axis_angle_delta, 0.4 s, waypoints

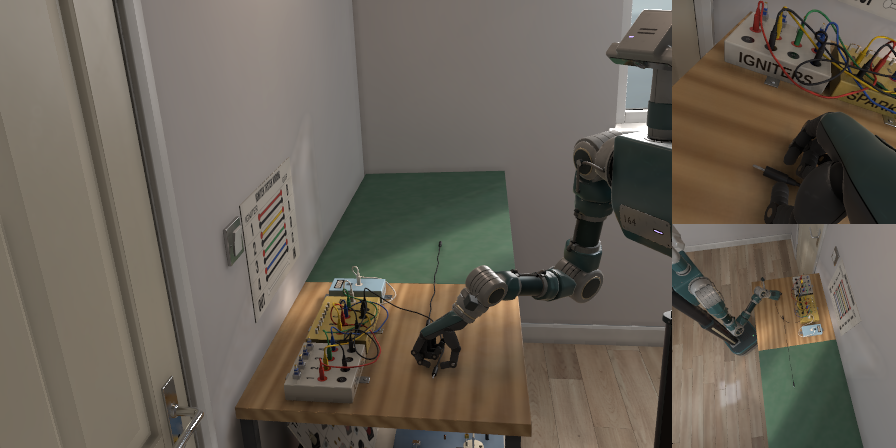R 486 -172 7, 21 27 -94, 78 -62 0, 10, tips 18 29 107, 17 65 108, 6 44 75, -10 40 66, -21 39 59. Base. Camera 1065 1003 851, -29 -89 -34, -94 33 -8

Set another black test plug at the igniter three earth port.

position: 0.1 0.1 -1.1; rotation: -0.10 -0.68 -0.73 0.1; gripper: 1.0; thumb: 0.0 0.0 0.0; index: 0.0 0.0 0.0; middle: 0.0 0.0 0.1; ring: 0.0 0.0 0.0; little: 0.0 0.1 -0.1
base: 0.0 0.0 0.0
